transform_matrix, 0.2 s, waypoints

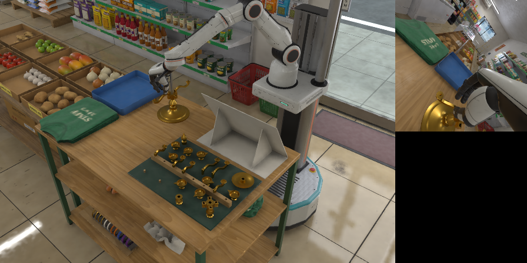R 595 -379 1010, -23 -7 -97, 3 -100 6, 19, tips 21 46 176, 33 86 178, 9 86 178, -14 57 91, -31 56 81. Base. Camera 1680 959 2041, -56 -56 -61, -70 71 -1
matrix: 0.972 0.032 -0.234 0.595 0.016 -0.998 -0.068 -0.379 -0.235 0.062 -0.970 1.010; gripper: 0.019; thumb: 0.021 0.046 0.176; index: 0.033 0.086 0.178; middle: 0.009 0.086 0.178; ring: -0.014 0.057 0.091; little: -0.031 0.056 0.081
base: 0.000 0.000 0.000

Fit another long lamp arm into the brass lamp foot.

matrix: 0.970 0.029 -0.242 0.595 0.013 -0.998 -0.066 -0.365 -0.243 0.061 -0.968 1.030; gripper: 0.028; thumb: 0.021 0.041 0.176; index: 0.033 0.091 0.178; middle: 0.009 0.091 0.178; ring: -0.014 0.057 0.093; little: -0.030 0.056 0.084
